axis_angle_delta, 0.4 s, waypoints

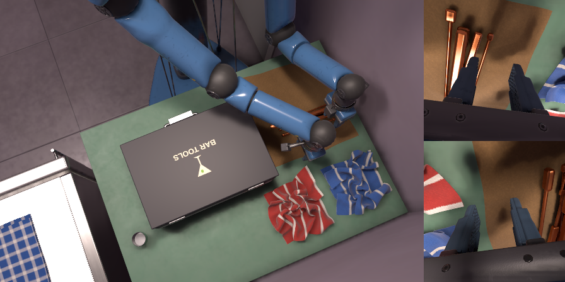R 541 174 48, 0 -1 -100, -100 -2 0, 42. L 480 304 68, 14 0 -99, 99 8 14, 43. Base. Camera 674 -210 1339, -21 8 -97, 37 93 0

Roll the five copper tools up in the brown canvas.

right position: 0.0 0.0 -1.0; rotation: 0.44 -0.80 -0.42 0.1
left position: 5.1 0.2 -2.1; rotation: -0.01 0.85 -0.53 6.3
base: 0.0 0.0 0.0
